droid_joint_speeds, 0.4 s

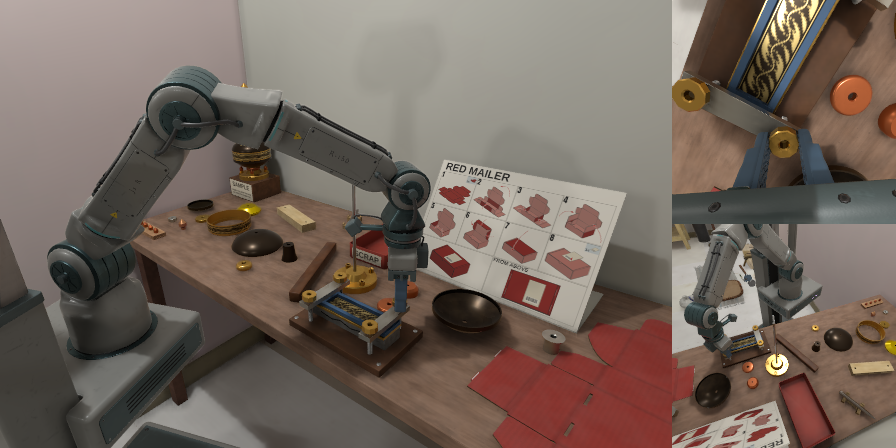R joints 90 37 23 85 -16 60 -164, 208 -552 82, 0 0 -100, 98 18 0, 26. Torso joints 375. Base. Camera -451 -653 528, 87 29 -40, 31 -95 -3

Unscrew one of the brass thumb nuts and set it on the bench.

[0.00, 0.00, 0.01, 0.01, -0.02, 0.00, -0.10, 0.66, 0.000, 0.000, 0.000, 0.000]
